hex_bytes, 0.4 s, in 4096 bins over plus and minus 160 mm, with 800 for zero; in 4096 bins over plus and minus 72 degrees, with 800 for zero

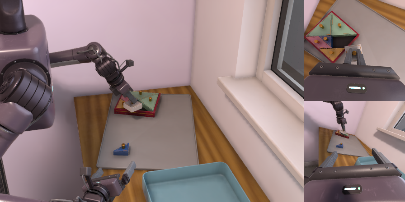R -101 806 990, 30 7 95, 87 -43 -24, 110. L -71 850 1508, 48 84 25, 46 0 -89, 13. Base. Camera 959, 1 49 87, 100 -1 0

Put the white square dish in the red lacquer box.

8017FF8048008008000009A85009447C27FC854FF9800800800
